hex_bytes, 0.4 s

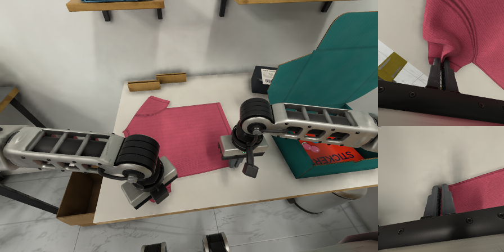R 137 452 230, 0 100 0, -99 0 -13, 5. L -83 452 137, 1 100 0, 77 -1 64, 4. Base. Head -8 50. Camera 1246, 0 77 64, 100 0 0

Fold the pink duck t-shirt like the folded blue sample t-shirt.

8008007E6800800800F0D8138107DA800800800F12800800800800800
